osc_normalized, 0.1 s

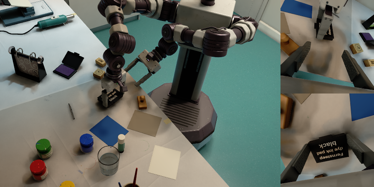R 574 -271 793, 0 0 -100, 93 -37 0, 97. L 456 -234 828, 66 -53 -54, -55 -82 13, 84. Camera 1373 65 1755, -66 -18 -73, -33 94 7

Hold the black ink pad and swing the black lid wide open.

[-0.007, -0.033, -0.014, -0.007, -0.002, -0.072, -0.70, 0.058, -0.045, -0.036, 0.000, 0.000, 0.000, -0.62]
